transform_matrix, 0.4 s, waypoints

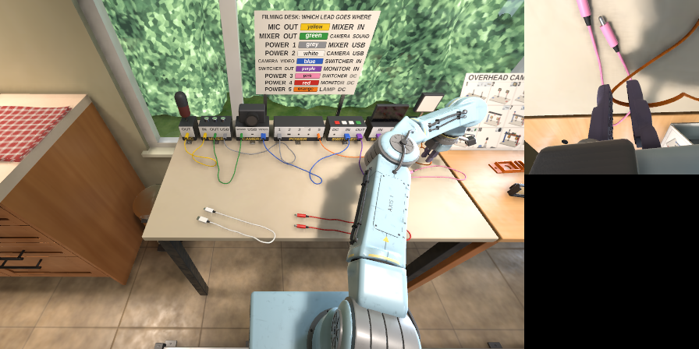R 609 -416 886, 0 0 -100, 99 17 0, 15. Base. Head 0 49. Camera 18 185 1469, 66 0 -75, 0 -100 0
matrix: -0.169 0.986 -0.002 0.609 0.986 0.169 -0.001 -0.416 -0.001 -0.002 -1.000 0.886; gripper: 0.015
base: 0.000 0.000 0.000
head: 0.001 0.852

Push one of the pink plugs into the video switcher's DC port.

matrix: -0.168 0.986 -0.002 0.609 0.986 0.168 0.000 -0.416 0.000 -0.002 -1.000 0.885
base: 0.000 -0.009 0.000
head: -0.001 0.851
